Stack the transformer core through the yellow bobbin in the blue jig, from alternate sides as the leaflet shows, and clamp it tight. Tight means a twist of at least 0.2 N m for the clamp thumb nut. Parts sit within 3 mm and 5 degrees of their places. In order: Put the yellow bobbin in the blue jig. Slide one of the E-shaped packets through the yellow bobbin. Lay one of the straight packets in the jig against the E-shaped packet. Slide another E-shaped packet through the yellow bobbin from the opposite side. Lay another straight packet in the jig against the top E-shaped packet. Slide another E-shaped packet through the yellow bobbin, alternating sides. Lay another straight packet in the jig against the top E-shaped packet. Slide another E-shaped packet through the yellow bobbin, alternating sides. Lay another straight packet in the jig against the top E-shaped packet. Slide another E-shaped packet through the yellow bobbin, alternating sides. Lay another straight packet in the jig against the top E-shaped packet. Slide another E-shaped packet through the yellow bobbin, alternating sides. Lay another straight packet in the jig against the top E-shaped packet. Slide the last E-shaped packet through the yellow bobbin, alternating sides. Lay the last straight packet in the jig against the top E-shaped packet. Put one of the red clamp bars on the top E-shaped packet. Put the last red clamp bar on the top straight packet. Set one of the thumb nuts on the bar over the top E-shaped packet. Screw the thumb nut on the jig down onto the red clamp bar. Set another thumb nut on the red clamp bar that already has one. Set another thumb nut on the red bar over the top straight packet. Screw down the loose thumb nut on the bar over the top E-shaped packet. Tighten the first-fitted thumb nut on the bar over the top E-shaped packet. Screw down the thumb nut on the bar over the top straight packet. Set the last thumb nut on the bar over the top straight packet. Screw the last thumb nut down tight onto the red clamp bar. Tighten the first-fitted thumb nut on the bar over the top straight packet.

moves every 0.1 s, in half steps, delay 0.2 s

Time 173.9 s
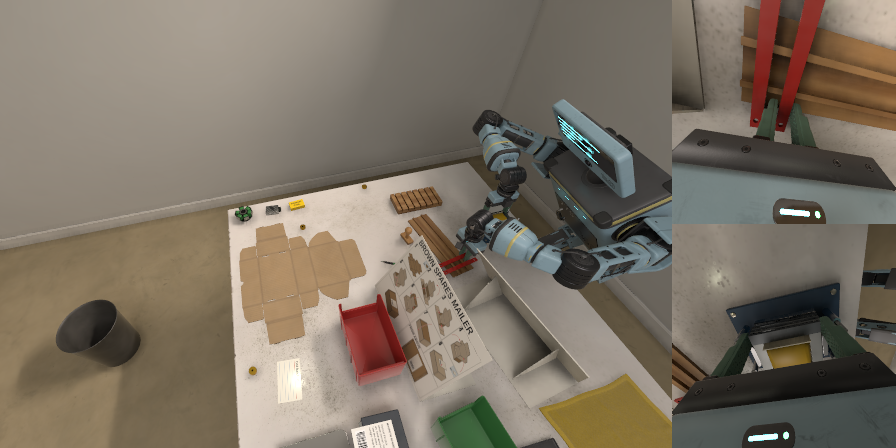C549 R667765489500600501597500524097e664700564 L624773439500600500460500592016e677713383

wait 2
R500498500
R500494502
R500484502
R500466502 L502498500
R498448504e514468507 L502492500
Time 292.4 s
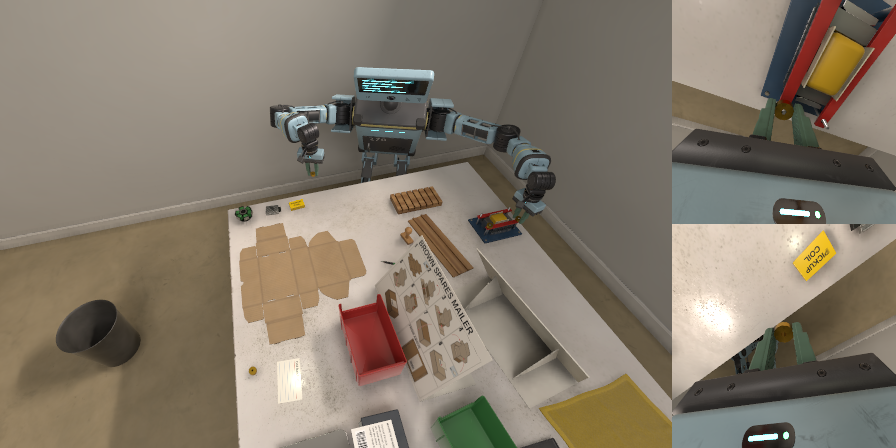C549 R468742538500600500402500519025e429704602 L688760477499600500472500596024e685711553

L502498500500616498500
L502498500500618500500e500500502
L502498500500618500500
L500498500500590500500
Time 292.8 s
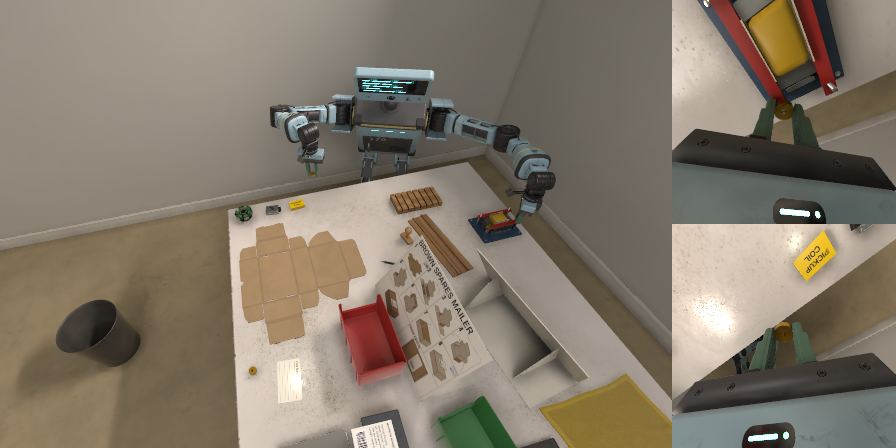C549 R468742538500600500402500519025e429704602 L688760477500600500546500589024e685711553

L500498500500542500500
hold
hold
L500498500500530500500
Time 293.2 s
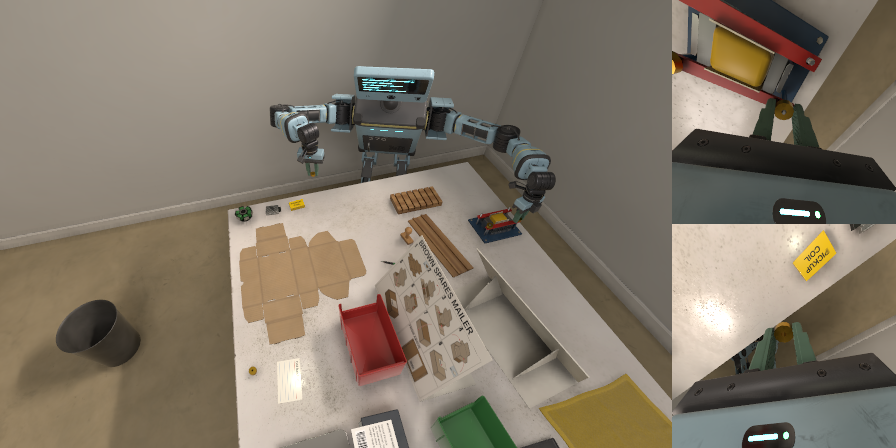C549 R468742538500600500402500519025e429703602 L688760477500600500590500544024e685712553

L500498500500554500500
L500498500500538500500
Re500500502 L500498500500514500500e502492502
hold
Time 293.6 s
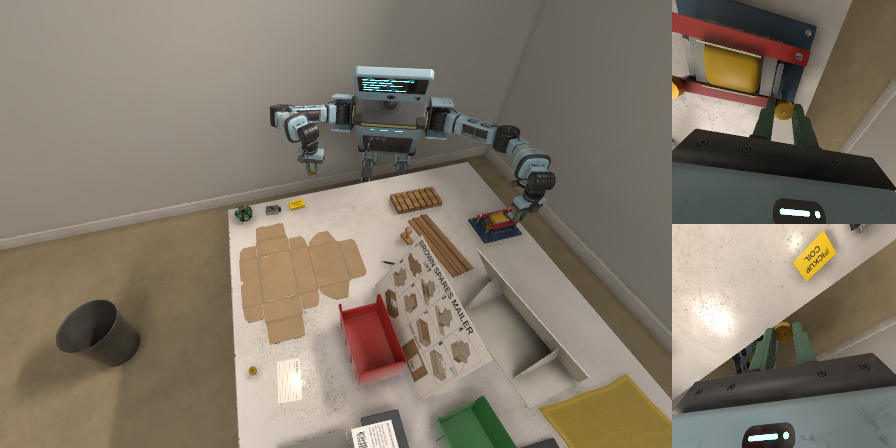C549 R468742538500600500402500519025e429703602 L688760477500600500597500524024e685712553

hold
L500498500500500500510
L500498500500500500508
hold
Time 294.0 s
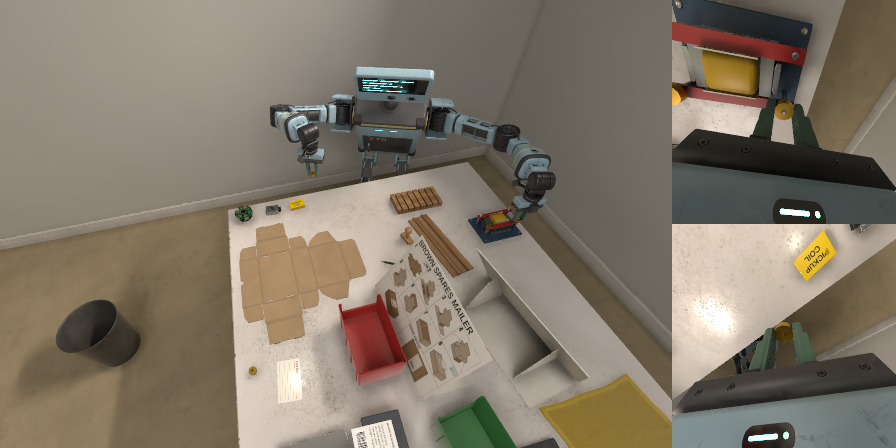C549 R468742538500600500402500519025e429703602 L688760477500600500598500518025e685711553

hold
L500502500500492500500
L500502500500452500500
L502500500500410500500
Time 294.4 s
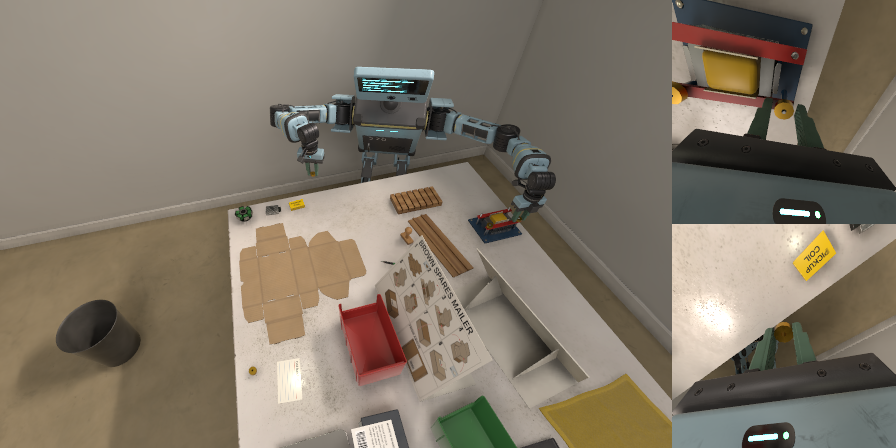C549 R468742538500600500402500519025e429703602 L688760477500600500598500519032e685711553

L502500500500390500500
Re500502500 L500500500500388500500e502494502
L500500500500386500500
L498498500500386500500
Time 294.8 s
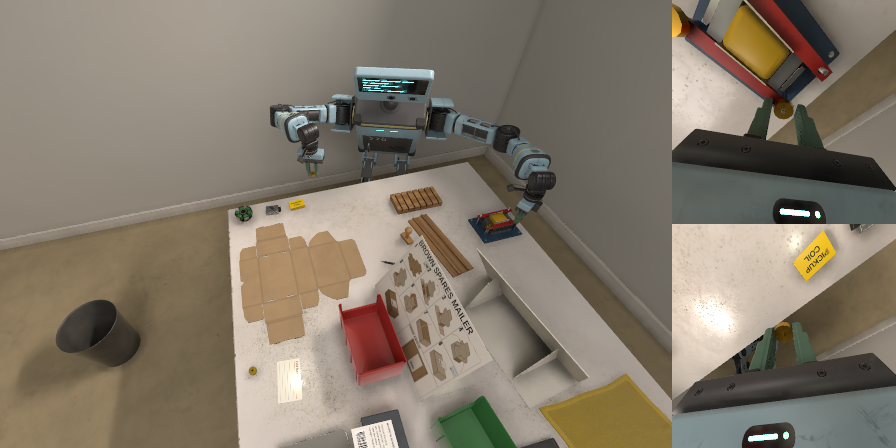C549 R468742538500600500402500519025e429703602 L688760477499600500565500576032e685712553

L500500500500388500500
L500502500500388500500e498494500
L500500500500386500500
L500498500500388500500
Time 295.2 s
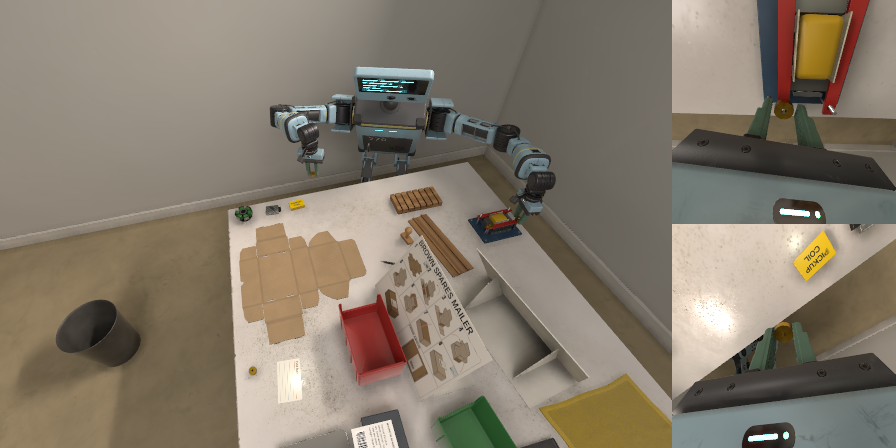C549 R468742538500600500402500519025e429703602 L688760477500600500485500599032e685711553

L500500500500388500500
L500502502500386500500e500496500
L500500502500388500500
L500498500500388500500
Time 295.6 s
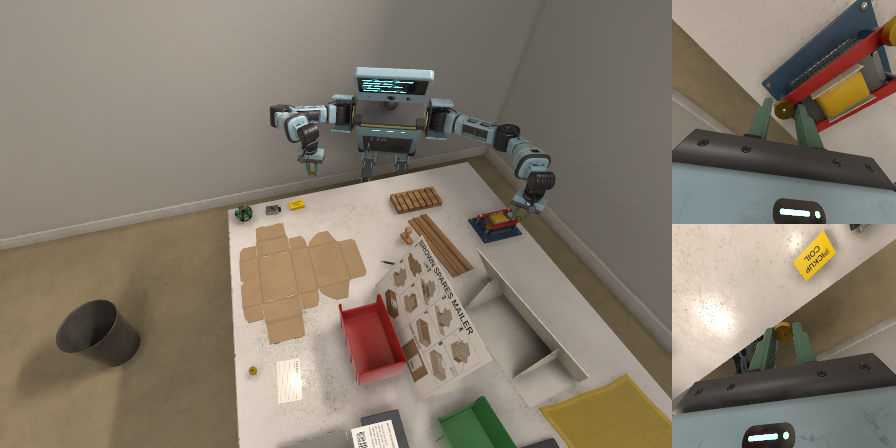C549 R468742538500600500402500519025e429703602 L688760477500600500415500553032e685711553

L500500500500388502500e498496498
L500500500500386502500
L500500500500386500500
L500500500500388500500e500498502
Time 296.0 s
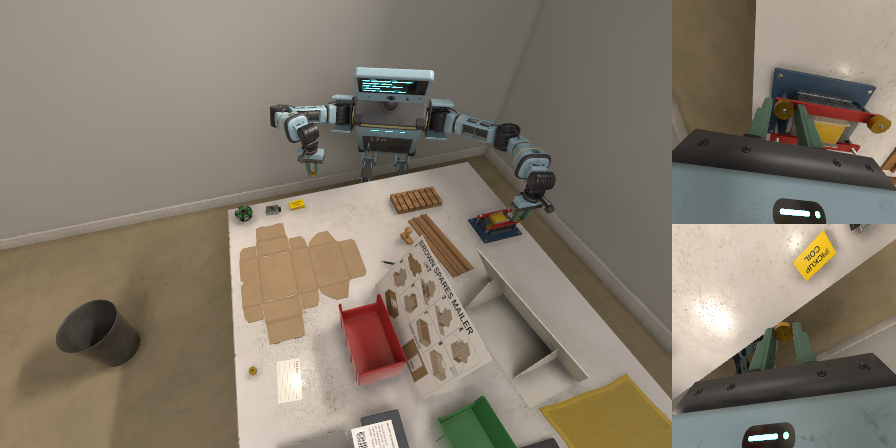C549 R468742538500600500402500519025e429704602 L688760477500600500404500470032e685710553

L500500500500388500500
L500500500500388500500
L500500500500388500500e500496504
L500500500498386500500
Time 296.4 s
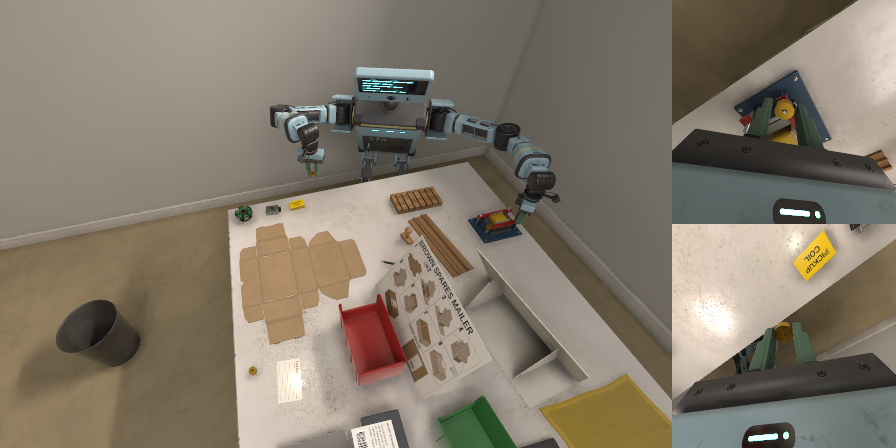C549 R468741538500600500402500519025e429703602 L688760477500600500450500413032e685710553

L500500500498386500500
L502500500500388500500e498494500
L502500500500386500500
L498498500500396500468
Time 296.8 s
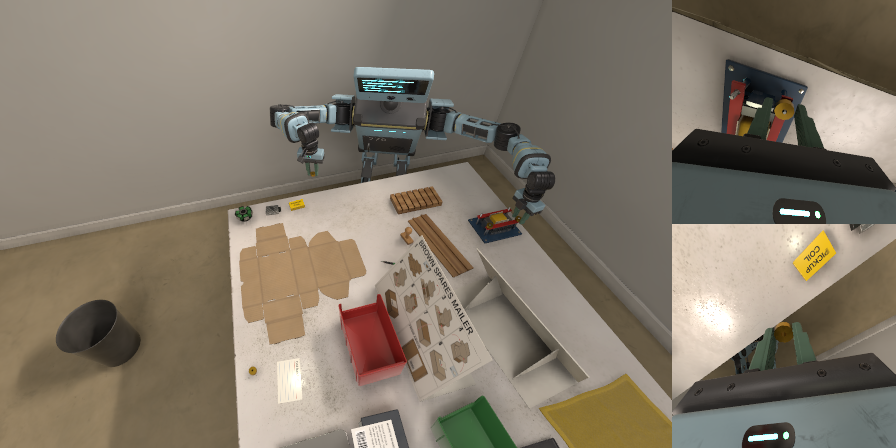C549 R468742538500600500402500519025e429703602 L688760477500600500543500410032e685709554

L500502500500434500500
hold
hold
L500500500500508500500
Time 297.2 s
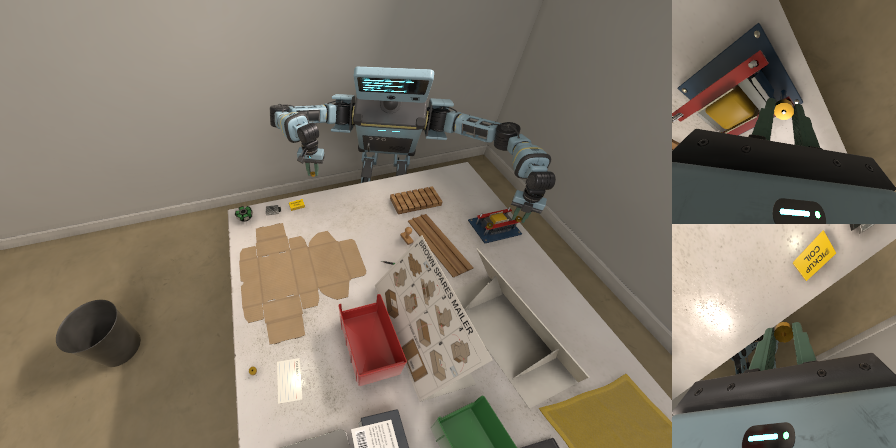C549 R468742538500600500402500519025e429703602 L688760477500600500587500451025e685709553

L500500500500548500500
L500500500500594500500e500496502
L500500500500614500500
L500500500500616500500
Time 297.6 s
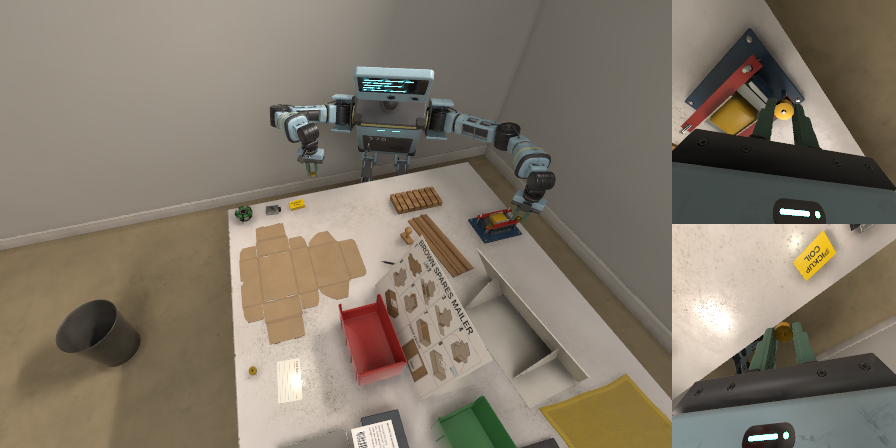C549 R468742538500600500402500519025e429703602 L688760477500600500572500431024e685709553

L500500500500616500500
L500500500500618500500e500502500
L500500500500616500500
L500500500500618500500
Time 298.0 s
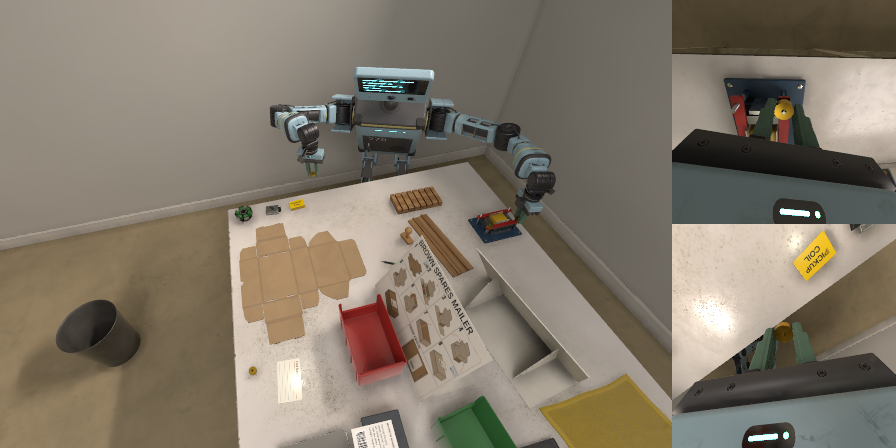C549 R468742538500600500402500519025e429703602 L688760477500600500503500400024e685710553

L500500502500616498500e500496498
L500500502500618498500
L500500502500618498500
L500500502502616498500
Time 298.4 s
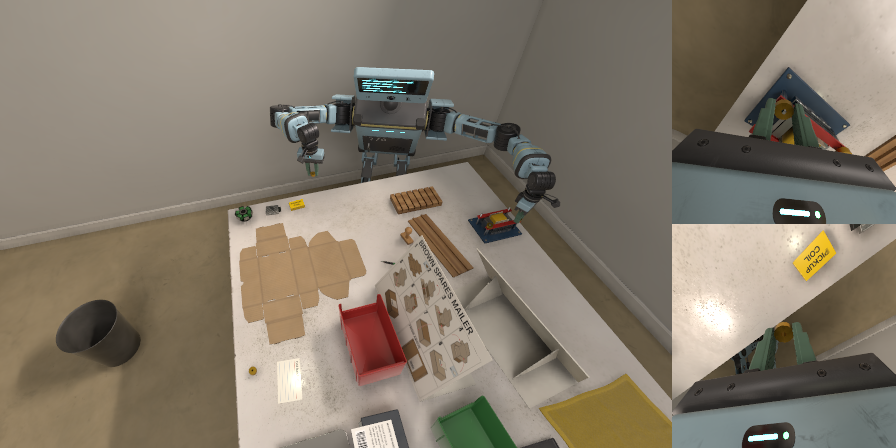C549 R468742538500600500402500519025e429703602 L688760477500600500425500434025e685710553

L500500502502616498500e498500500
L500500502500618498500
L500500502500618498500
L502500502500618498500e500500500
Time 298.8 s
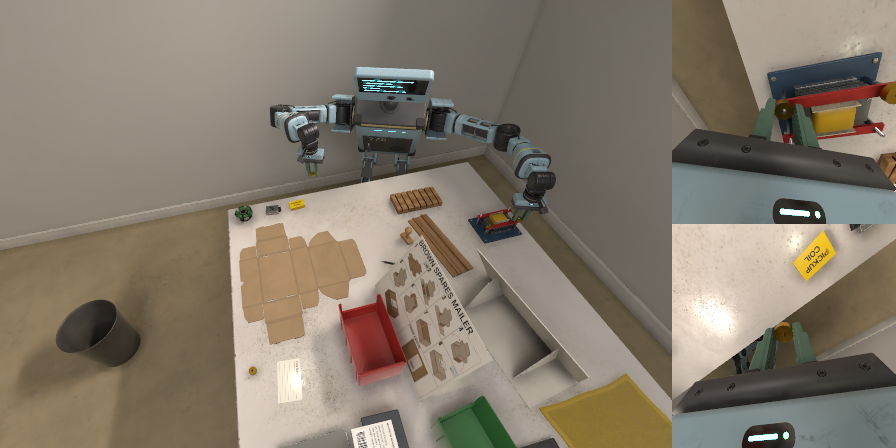C549 R468741538500600500402500519025e429703602 L688760477499600500404499527024e685710553

L500500500500618498500
L498500500500620500500
L498500500500620500500e498498498
L500500500500618498500
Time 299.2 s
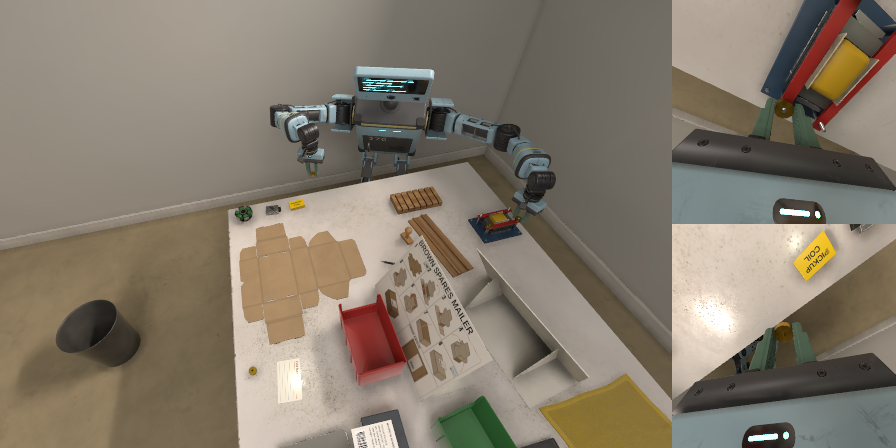C549 R468742538500600500402500519025e429703602 L688760477500600500459500591025e685711553

L500500500500620498500
L500500502500620500500
L500500500500618500500e500500502
L500500500500612500500
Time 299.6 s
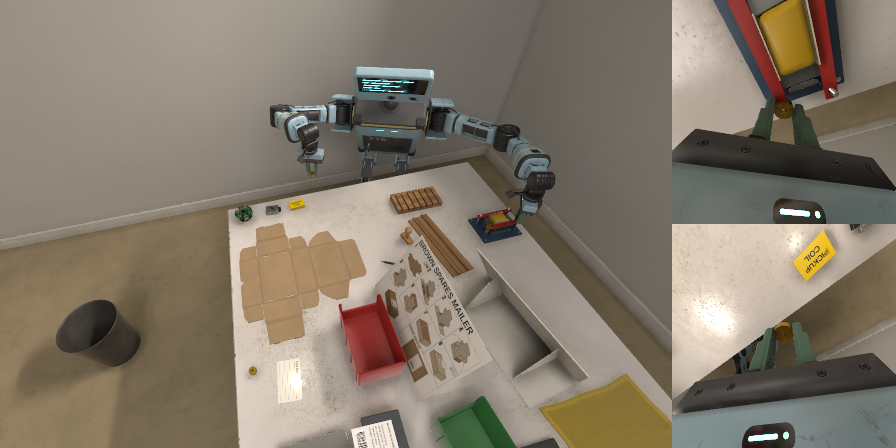C549 R468742538500600500402500519025e429703602 L688760477500600500546500589026e685711553

L500500500500570500500
hold
hold
hold
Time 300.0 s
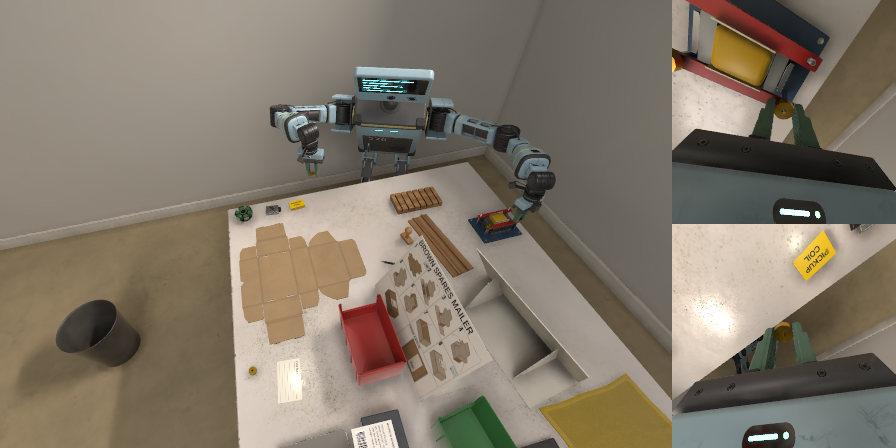C549 R468742538500600500402500519025e429703602 L688760477500600500590500544025e685712553

L500500500500530500500
L500500500500556500500
L500500500500540500500
L500500500500516500500
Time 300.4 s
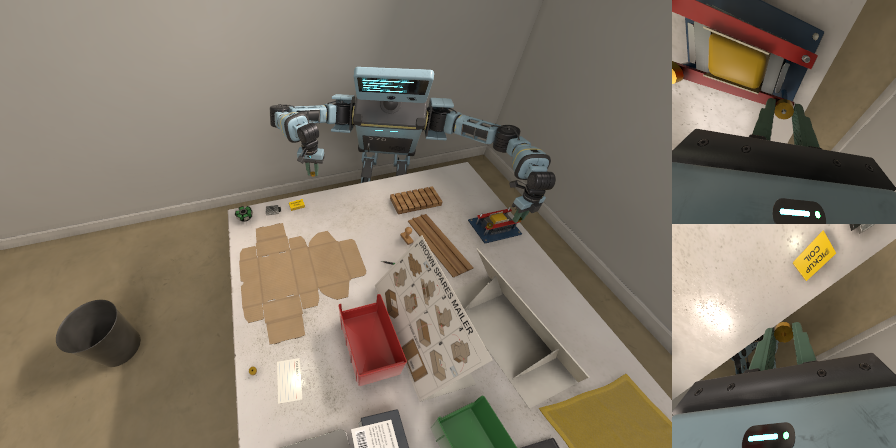C549 R468742538500600500402500519025e429703602 L688760477500600500595500530024e685712553

hold
hold
L500500502500502500510
hold
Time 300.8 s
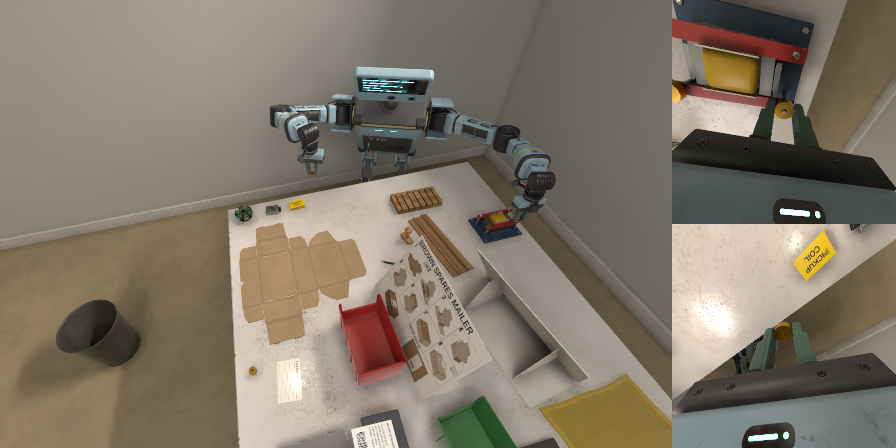C549 R468742538500600500402500519025e429703602 L688760477500600500598500520024e685712553

hold
hold
hold
L500494500
L500484500
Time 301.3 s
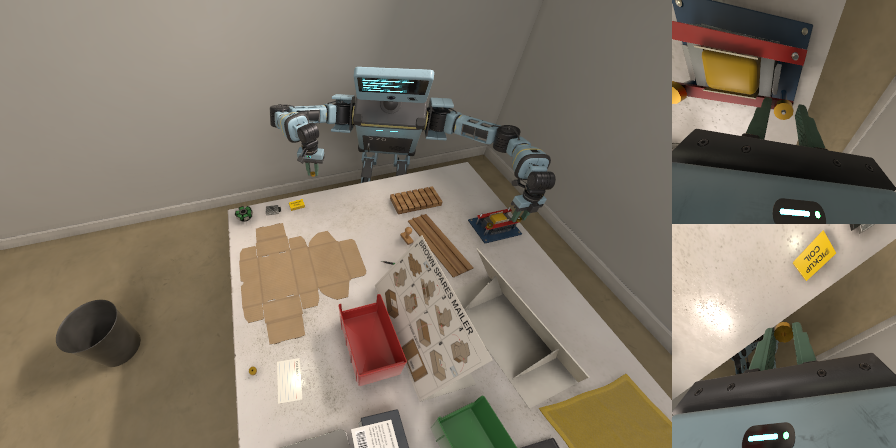C549 R468742538500600500402500519025e429703602 L688760477500600500598500519034e685712553

L500466500e494480500
L500448500
L498438498500488500500
L494438498500474500500
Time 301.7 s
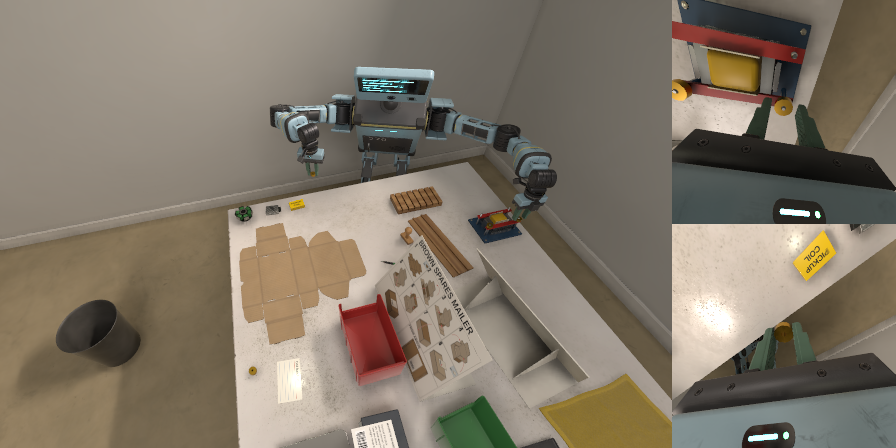C549 R468742538500600500402500519025e429703602 L688756477500600500598500519034e685710553

L488454495500452500500
L486474495502430500500
L484490495502416500500e488490495
L480500495500406500500e494492496
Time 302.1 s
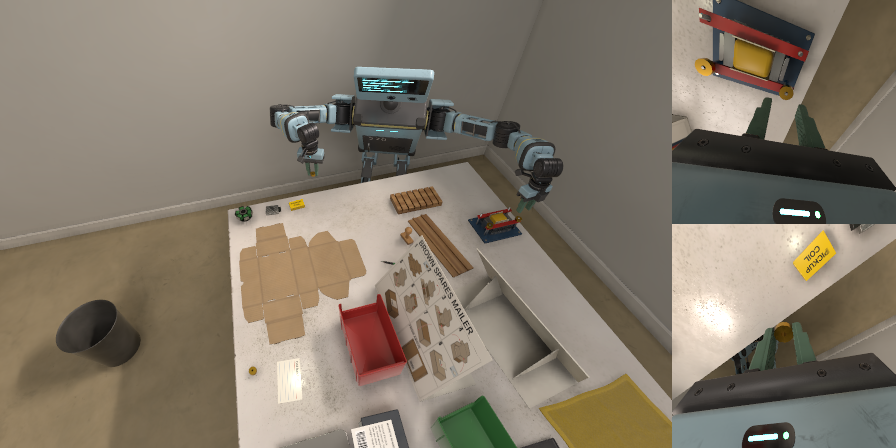C549 R468742538500600500402500519025e429703602 L687744476500600500592501539034e682705551

L478502495500402500500e494496496
L478502493500400500500e492498494
L480502493500400500500e492498494
L480504495500402500500e494496496
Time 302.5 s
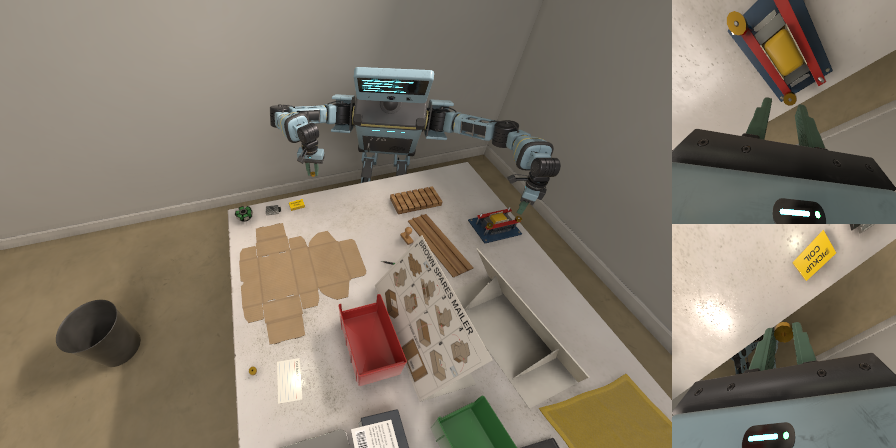C549 R468742538500600500402500519025e429703602 L683743475500600500547500588034e680704550

L480504495500400500500
L480502495500400500500
L478504495500402500500
L478502493500402500500
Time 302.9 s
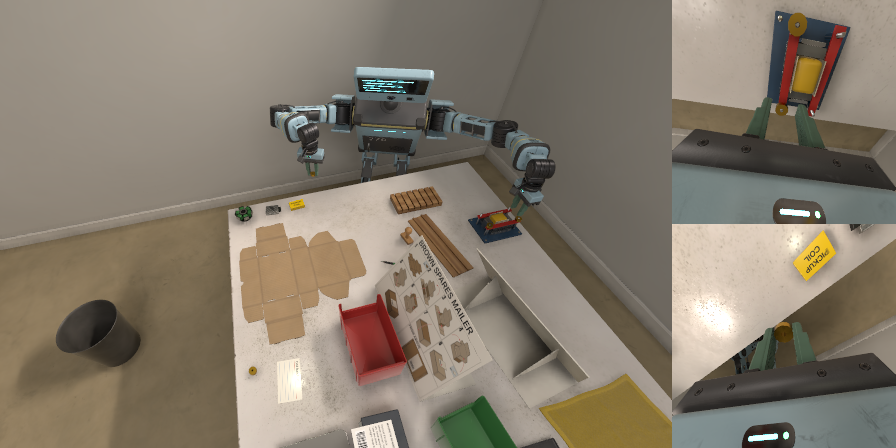C549 R468741538500600500402500519025e429703602 L678743474500600500473500596034e678703549

L480502495500400500500e490494491
L480504495500400500500e492492498
L480502495500402500500
L480502495500402502500
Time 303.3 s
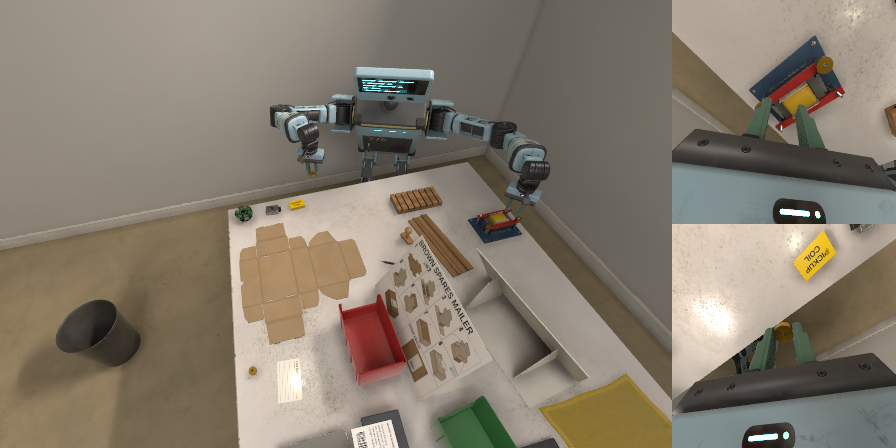C549 R468742538500600500402500519025e429703602 L674744473500600500414500552034e676703548

L478504495500400500500
L478504495500400500500e492496498
L478504495500400500500e492492500
Re500504498 L480502497500400500500
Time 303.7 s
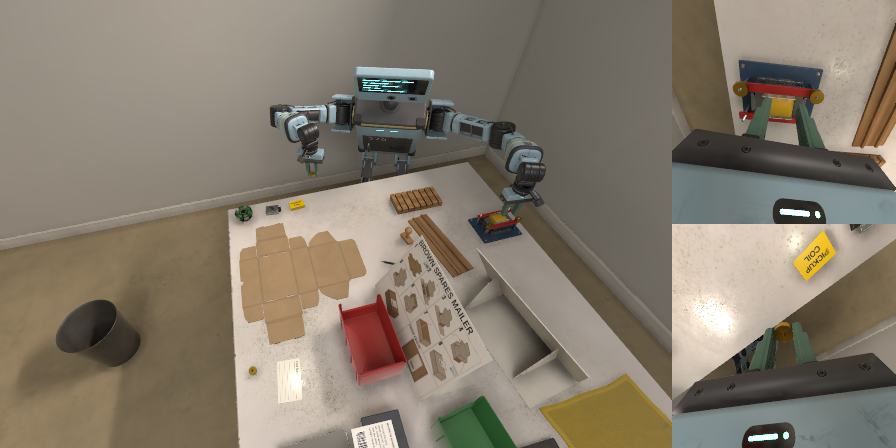C549 R468742538500600500402500519025e429703602 L669745471500600501402500479034e675703547

L480502495500400500500
L480502495498402500500
L478502495498402500500e494492500
L480504497500400502500
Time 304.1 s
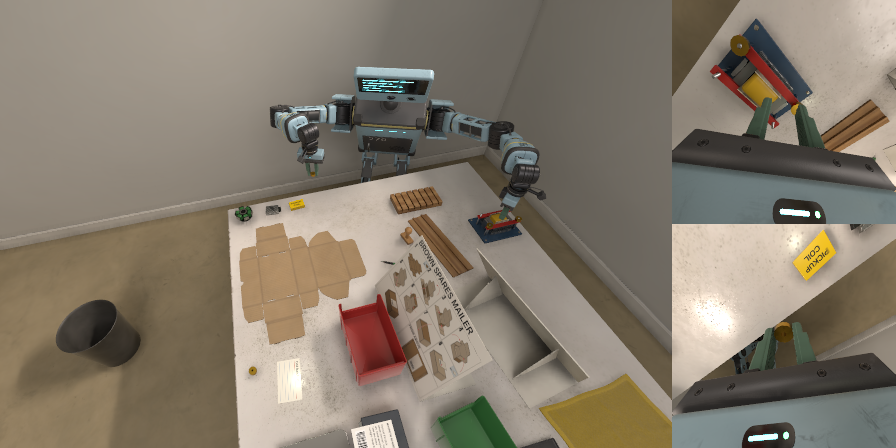C549 R468742538500600500402500519025e429704602 L665745470500600501443501418034e673702545

L478502497500400502500
L478504495500402500500
L480506495500408500500e490492497
L484508497500416500500
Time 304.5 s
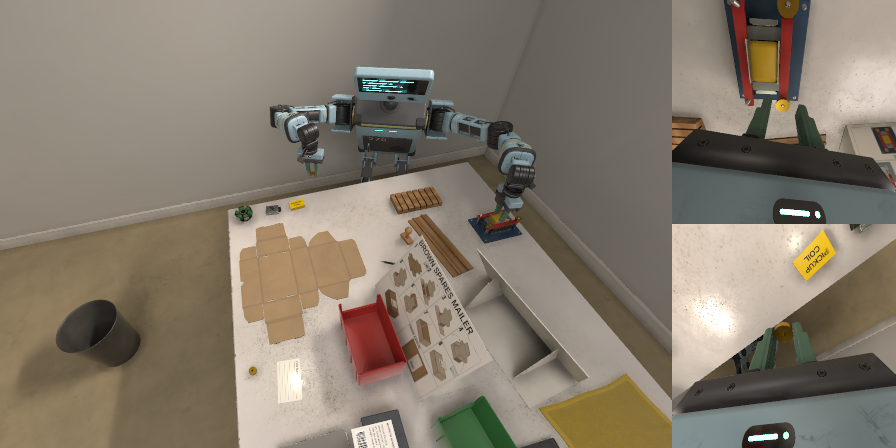C549 R468742538500600500402500519025e429704602 L660746470500600500515500401034e671701545

L488510499500436500500
L490514499500456500500
L494512498500476500500
L498508498
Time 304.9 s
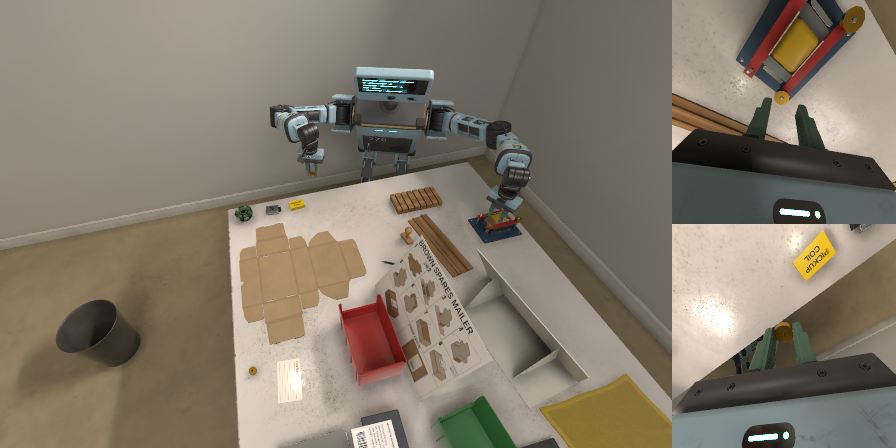C549 R468742538500600500402500519025e429704602 L656748469500600500570500428034e670701544

L500504500
hold
hold
hold
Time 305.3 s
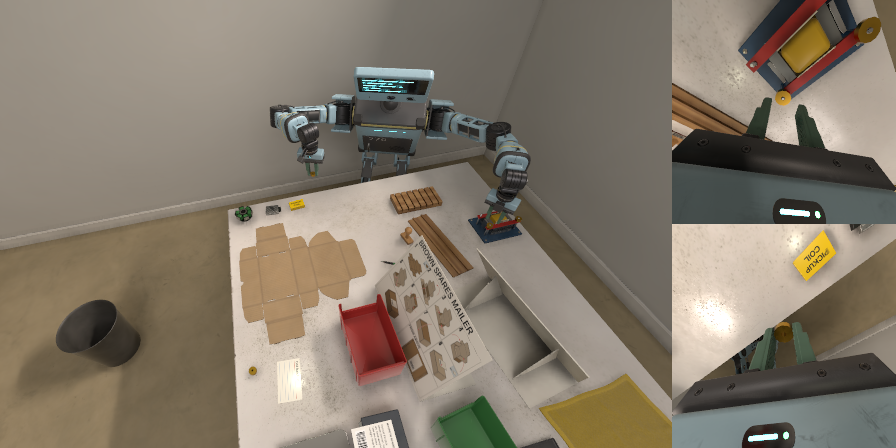C549 R468742538500600500402500519025e429704602 L656749469500600500577500436034e670702543

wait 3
L500506500500500500497
L500512500
L500522500
L498530500
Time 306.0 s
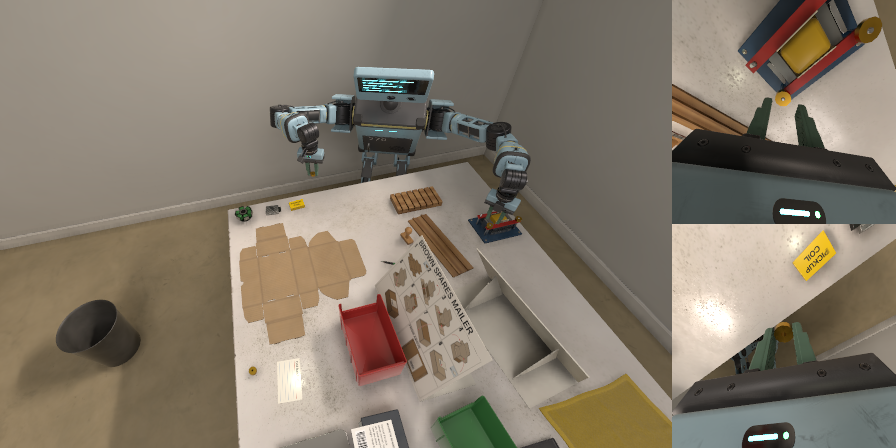C549 R468742538500600500402500519025e429704602 L656750469500600500577500436033e670702544

L498536500
L500534500
L500526500
L500514498498500500469
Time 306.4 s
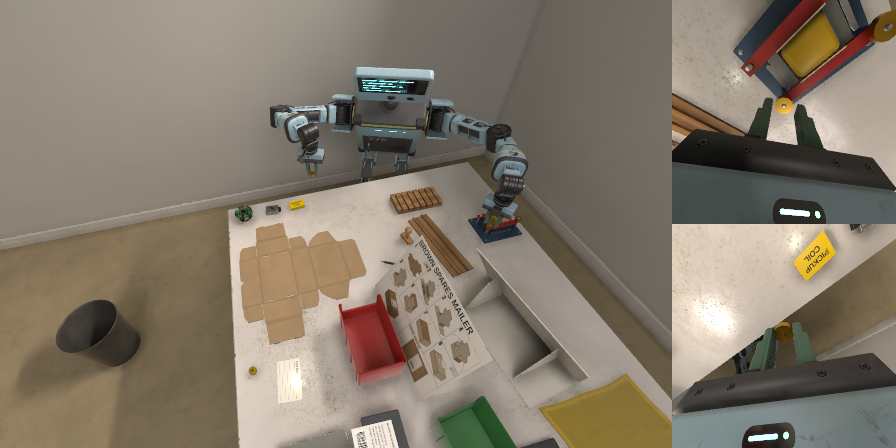C549 R468742538500600500402500519025e429704602 L655757469500600500577500436031e671704543

L500506500
hold
hold
L500502500500508500500
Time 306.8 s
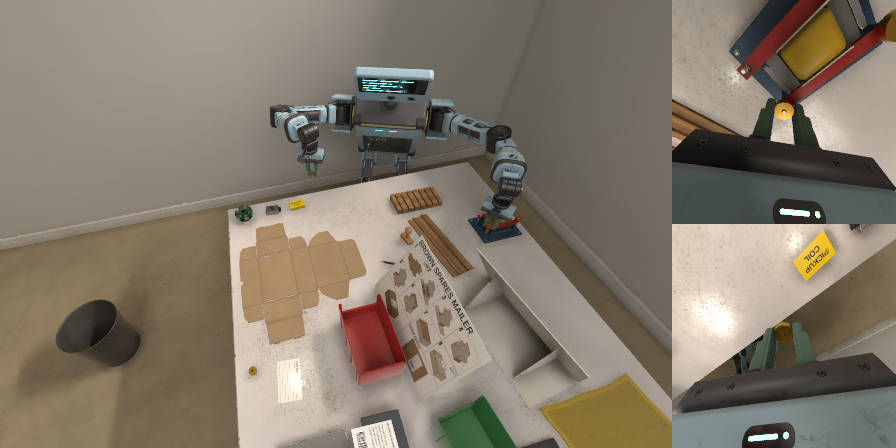C549 R468742538500600500402500519025e429704602 L655760468500600500577500436024e672706544

L500502500500546500500
L500502500500586500500e498500496
L500502500500606500500
L500502500500610500500
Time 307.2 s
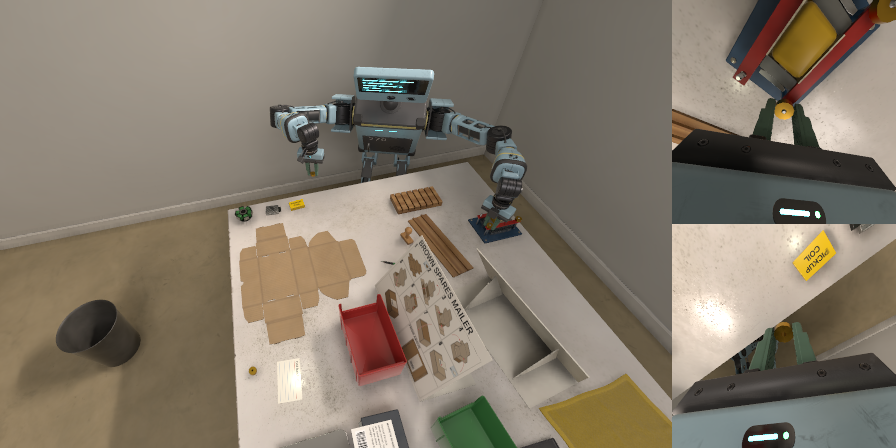C549 R468742538500600500402500519025e429704602 L655760468500600500560500420024e672706544

L500502500500608498500e498500498
L500502500500610498500
L500502500500610500500
L500502500500610500500
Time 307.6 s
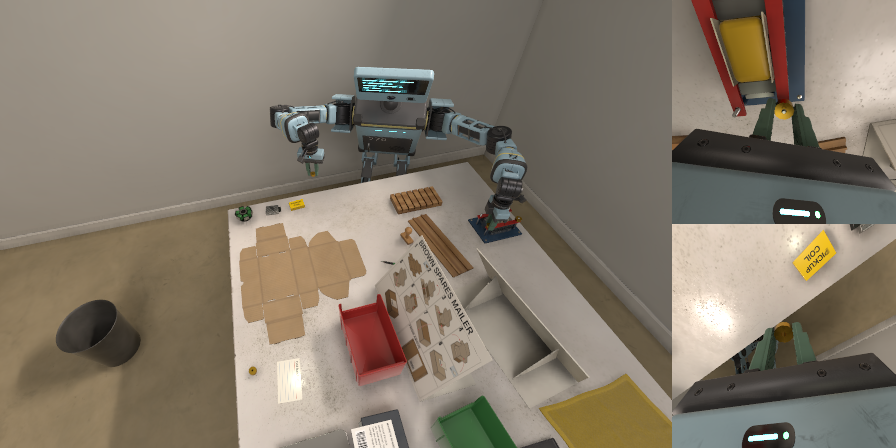C549 R468742538500600500402500519025e429704602 L655760468500600500492500400024e672707544

L500502500500610500500e500502500
L500502500500610500500
L500502500500610500500
L500502500500610498500e498502498
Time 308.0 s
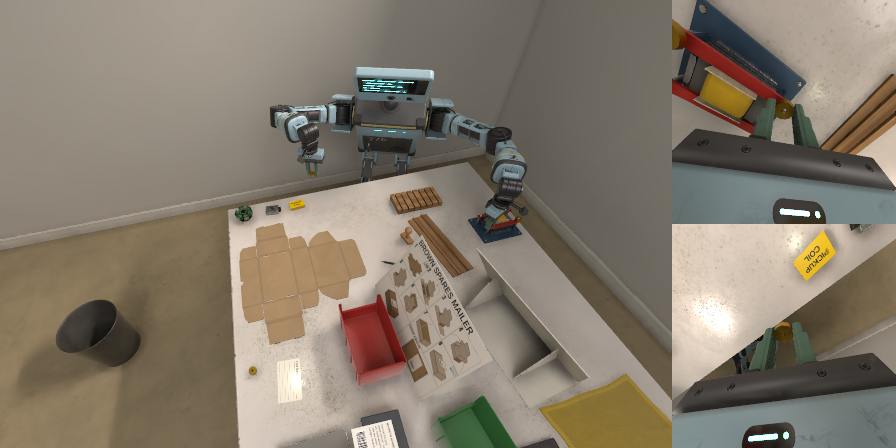C549 R468741538500600500402500519025e429704602 L655760468499600500415500447024e672708543

L500502500500610498500
L500502500500608500500
L500502500500608500500e500504500
L500502500498610500500
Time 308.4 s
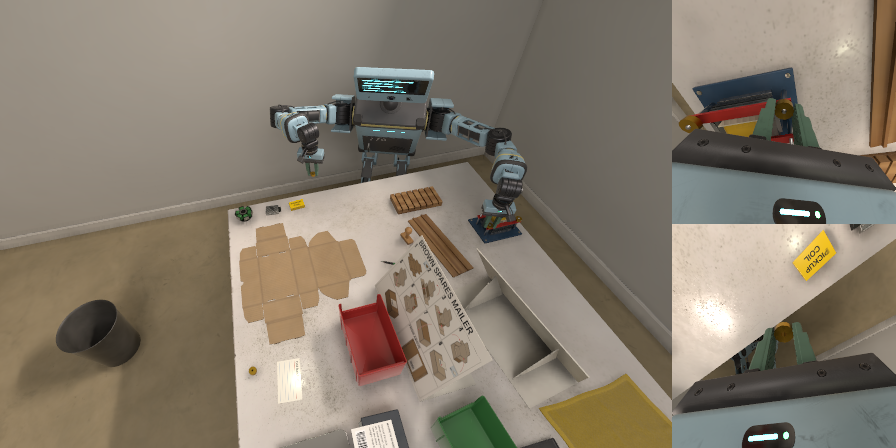C549 R468742538500600500402500519025e429704602 L655760468499600500404499528024e672709543

L500502500498612500500
L500502500500610498500e500500500
L500502500498608498500
L500502500498610500500
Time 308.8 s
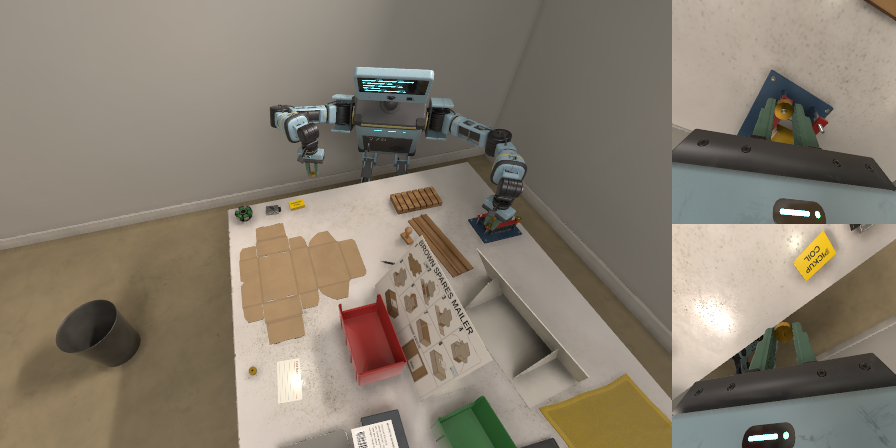C549 R468742538500600500402500519025e429704602 L655760468499600500456499590024e672710543

L500502500500610500500e502502500
L500502500500610500500
L500500500500608500500
L500500500500610500500e502500500
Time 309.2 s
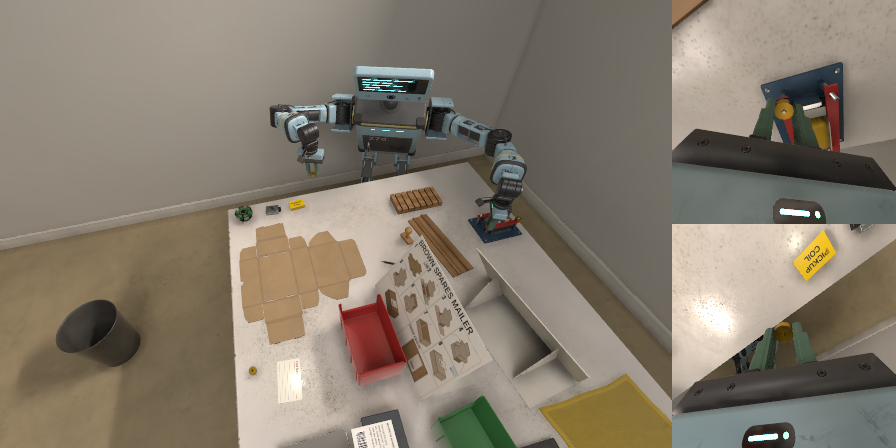C549 R468742538500600500402500519025e429703602 L655760468500600500527500596024e672710543

L500500500500610500500
L500500500500602500500
L500500500500564500500
hold
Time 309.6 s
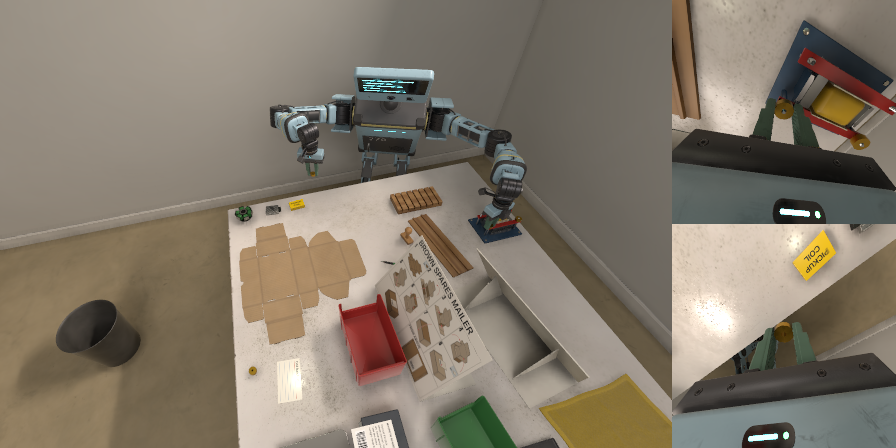C549 R468742538500600500402500519025e429704602 L655760468500600500593500537024e672711543

hold
hold
L500500500500530500500
L500500500500554500500e500496500
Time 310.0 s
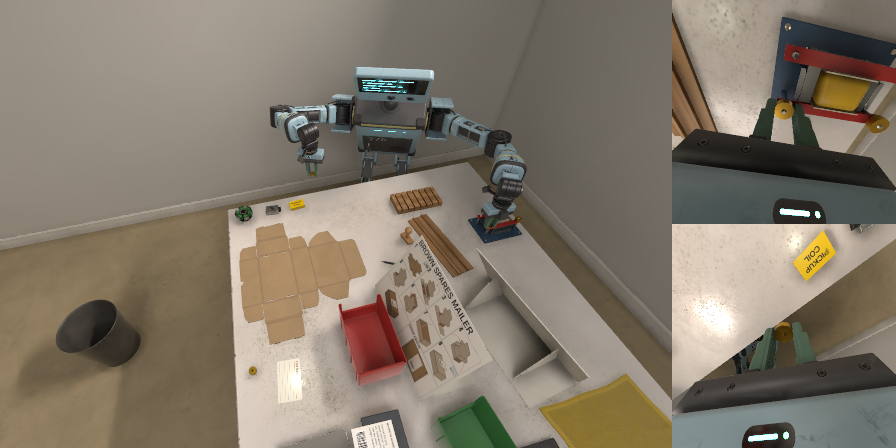C549 R468741538500600500402500519025e429704602 L655760468500600500598500519024e672711543

L500500500500540500500
hold
hold
L500500500500500500510
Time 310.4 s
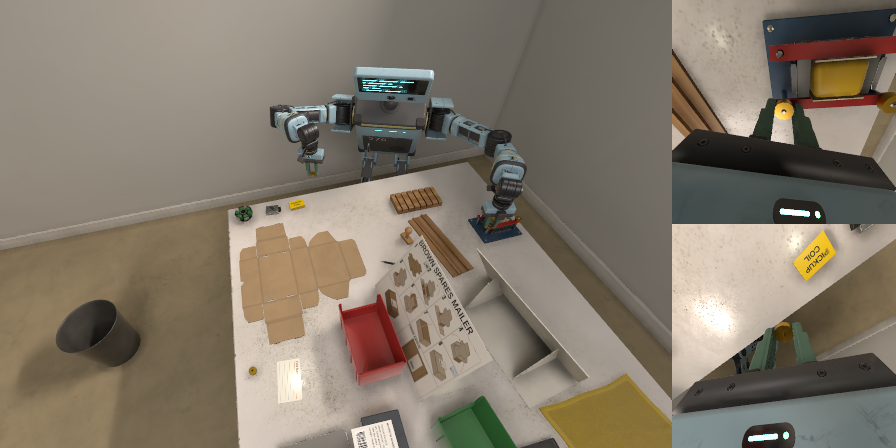C549 R468742538500600500402500519025e429704602 L655760468500600500600500493024e672711543

L500500500500500500508
hold
hold
L500500500500492500500
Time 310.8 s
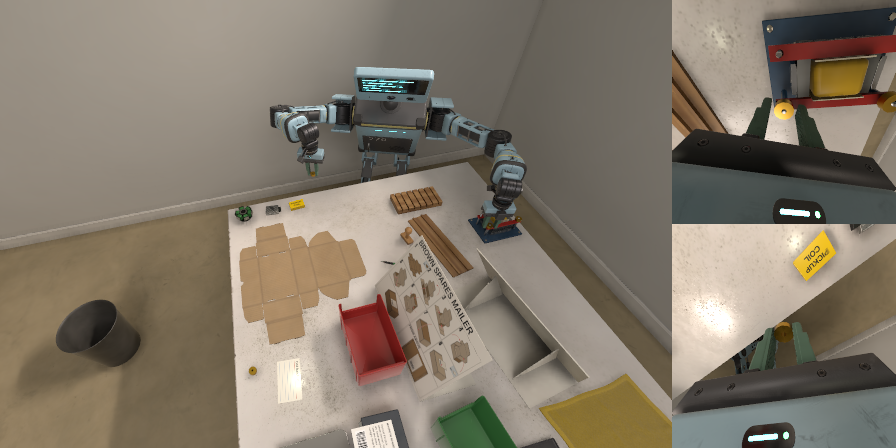C549 R468742538500600500402500519025e429704602 L655760468500600500600500493032e672711543

L500500500500452500500
L500502500500410500500
L500502500500390500500e502494500
L500500500500388500500
